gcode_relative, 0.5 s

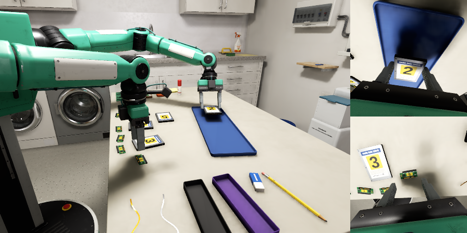R 500 241 869, 1 0 -100, 87 -50 0, 63. L 507 691 851, 27 -32 -91, 77 64 1, 69. Camera 908 -124 1163, -55 74 -38, 80 60 0

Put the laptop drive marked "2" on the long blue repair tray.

T1 G91 G1 X0.0 Y-0.1 Z0.0
T2 G91 G1 X-2.1 Y0.6 Z0.3 A0.0 B0.0 C0.0 S59.7
